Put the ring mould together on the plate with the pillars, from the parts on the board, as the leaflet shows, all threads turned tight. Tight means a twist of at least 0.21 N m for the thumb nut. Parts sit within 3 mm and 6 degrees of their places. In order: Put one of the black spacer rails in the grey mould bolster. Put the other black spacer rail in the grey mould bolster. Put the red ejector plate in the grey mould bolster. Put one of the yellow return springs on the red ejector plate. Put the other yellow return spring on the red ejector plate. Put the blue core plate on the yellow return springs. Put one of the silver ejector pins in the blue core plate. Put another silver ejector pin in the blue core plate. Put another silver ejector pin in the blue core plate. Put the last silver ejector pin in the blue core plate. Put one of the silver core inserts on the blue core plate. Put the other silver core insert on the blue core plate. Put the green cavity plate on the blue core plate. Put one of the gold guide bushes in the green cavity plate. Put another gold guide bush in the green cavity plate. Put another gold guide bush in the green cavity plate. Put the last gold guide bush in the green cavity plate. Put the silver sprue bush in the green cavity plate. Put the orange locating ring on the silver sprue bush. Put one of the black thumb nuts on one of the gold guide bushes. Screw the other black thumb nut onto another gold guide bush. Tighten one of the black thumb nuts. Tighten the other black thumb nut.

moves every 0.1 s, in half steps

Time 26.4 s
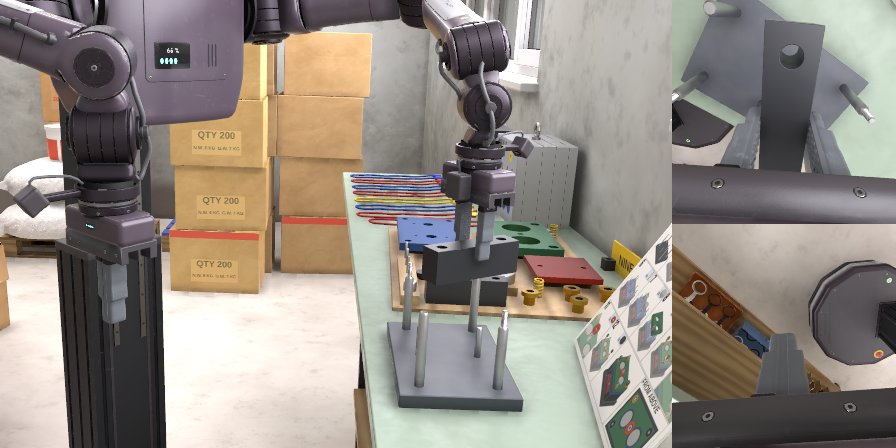C514 R438581446500600500425500566000e372483438 L553575501500600500546500411036e539480572

B499497472
B499499485
hold
hold
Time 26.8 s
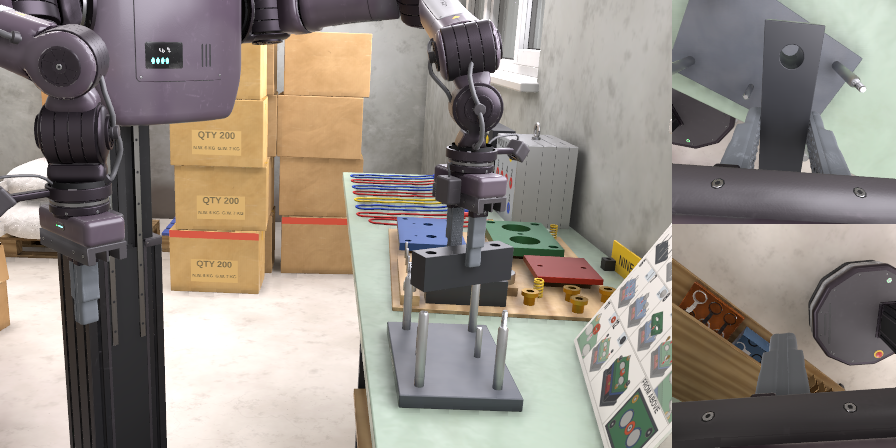C514 R433581445500600500427500569000e365483440 L550575495500600500543500410036e539480565

hold
hold
hold
L496494484500514500500
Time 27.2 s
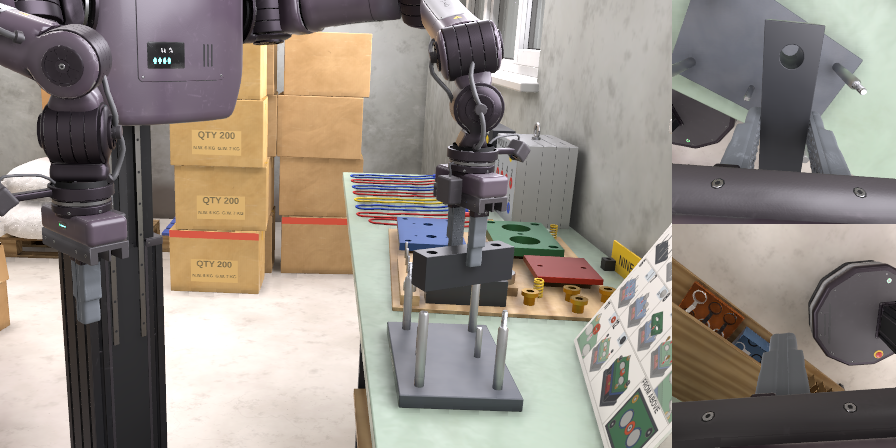C514 R433581445500600500427500569000e365483440 L550575495500600500542500409036e539480565

L494496466500528500500
L494496458499532499500
L494496460499532499500
L495496462500532500500
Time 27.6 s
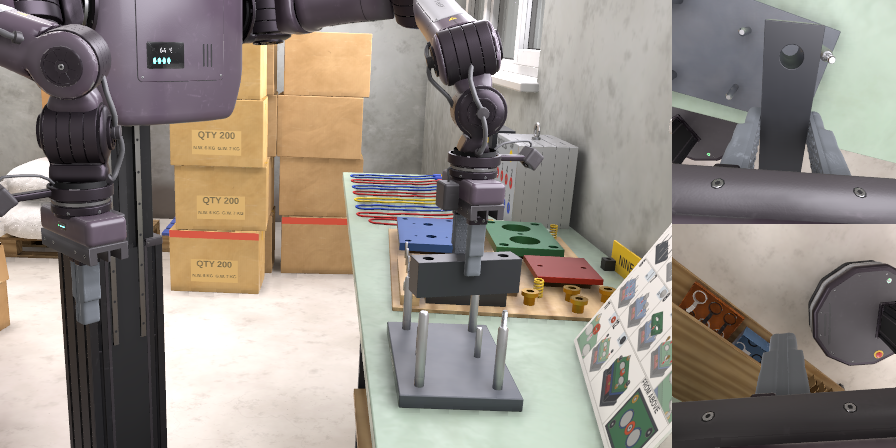C514 R433581445500600500427500569000e365483440 L549575487500600500521500402036e535481556

L494496463500530500500
L495494468499526499500
L496494476499520499500
L497494489499512499500
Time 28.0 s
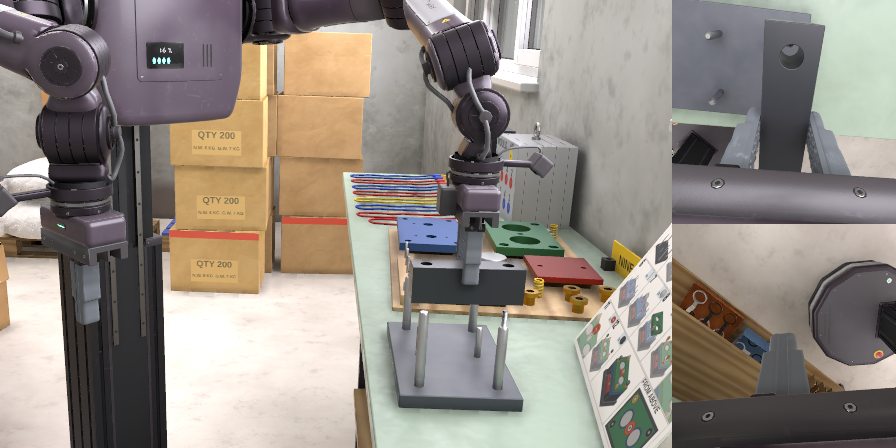C514 R433581445500600500427500569000e365483440 L548575478501600500500500400036e530481548

hold
L500494506500500500500
hold
hold
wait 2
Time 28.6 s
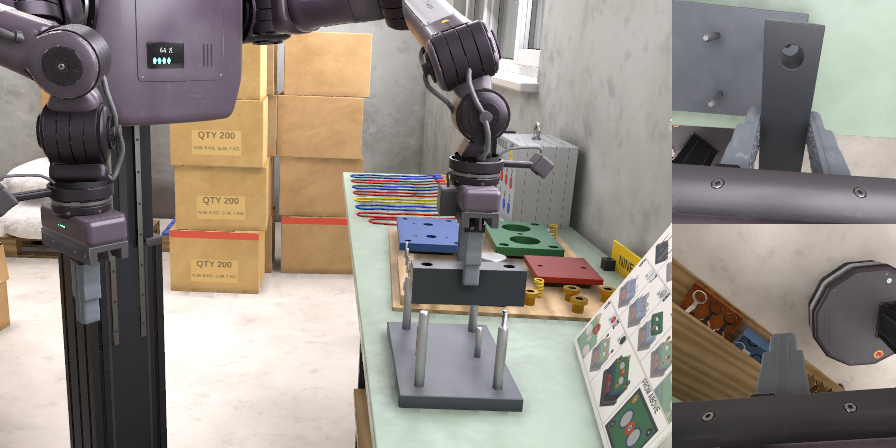C514 R433581445500600500427500569000e365483440 L548575478501600500500500400036e529481547

L499494507
L500494508
hold
hold
hold
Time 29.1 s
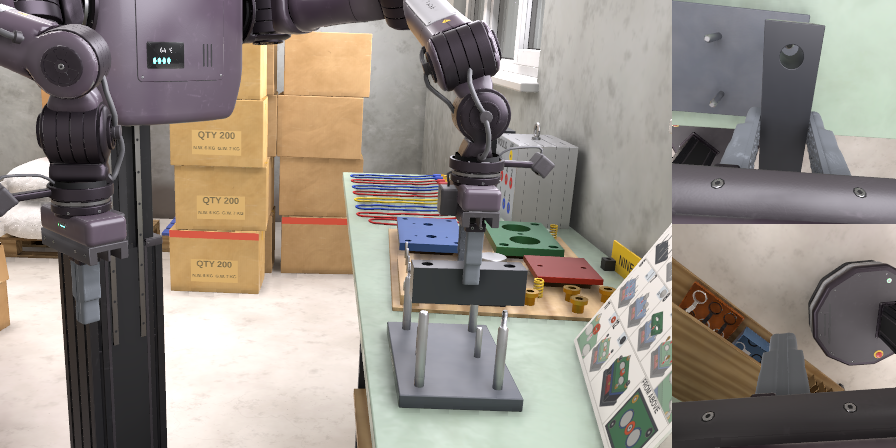C514 R433581445500600500427500569000e365483440 L549575479501600500500500400036e529481548

L499508504
L499522504501500501500
L499526507
L500522506
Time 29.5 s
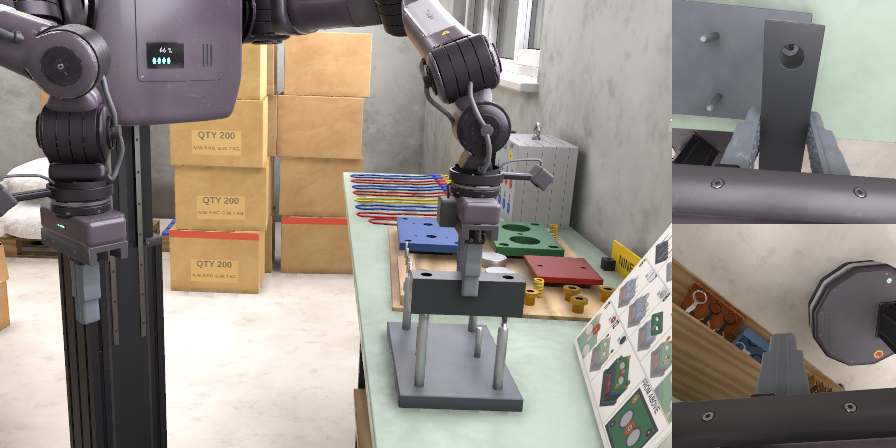C514 R433581445500600500427500569000e365483440 L549580479500600501500501400036e529484547

L500522506
L497522506
L499526504
L499534504
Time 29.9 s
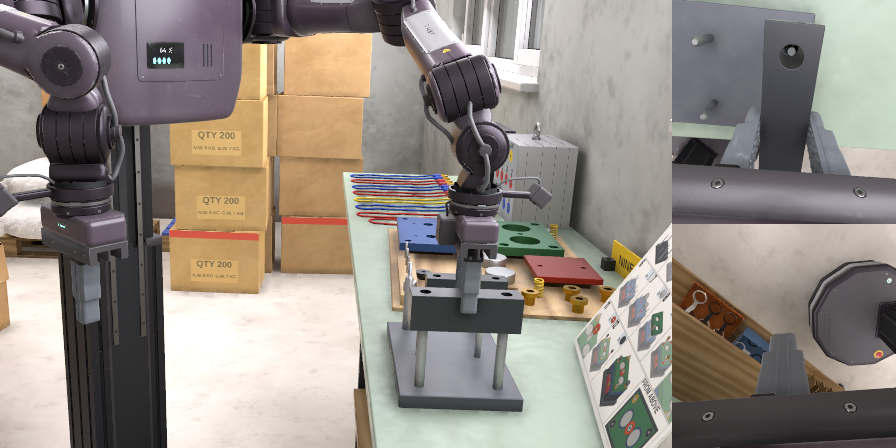C514 R433581445500600500427500569000e365483440 L549586479500600500500500400036e528488546

L499546504
L499556504
L499560504
L499558504
